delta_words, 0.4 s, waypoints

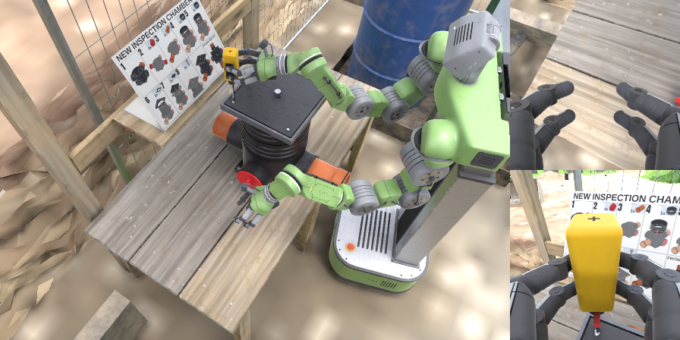R -70 888 979, -95 25 20, 21 0 98, 34, tips 17 -24 146, 18 26 146, -18 26 146, -18 -24 145. L -37 1195 623, -57 82 2, 17 10 98, 45, tips 19 30 147, 18 -31 146, -18 -31 147, -18 31 147. Base. Camera 1474, 0 83 55, 100 0 0

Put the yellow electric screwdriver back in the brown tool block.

R right 9 up 13 near 8 close 14t500539480i501445461m501446463r501552466 L right 0 tipaway 0 open 1t500499500i500500501m500499500r500500500 B500500500
